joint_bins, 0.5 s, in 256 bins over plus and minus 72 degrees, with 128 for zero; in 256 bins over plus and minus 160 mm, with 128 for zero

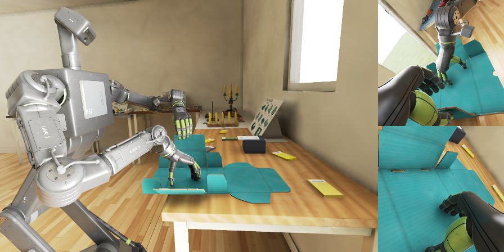R joints 40 33 -59 110 34 -67 27, 455 -55 17, 1 0 -100, 81 59 1, 78, tips 15 0 124, 21 93 126, 4 93 125, -12 94 122, -27 94 108. L joints 57 53 -58 117 86 -58 -15, 423 100 153, 5 -14 -99, -33 93 -15, 46, tips 15 -16 125, 21 -77 125, 4 -78 125, -12 -78 122, -27 -80 109. Torso joints 395. Base. Camera 571 -756 360, -12 98 -18, 99 11 -4

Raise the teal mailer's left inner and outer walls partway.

128 128 128 128 128 128 128 217 128 128 128 128 128 128 128 128 128 128 128 128 128 128 128 128 144 136 131 141 125 123 122 128 129 128 128 128 128 128 128 128 128 128 128 128 128 128 128 128 128 128
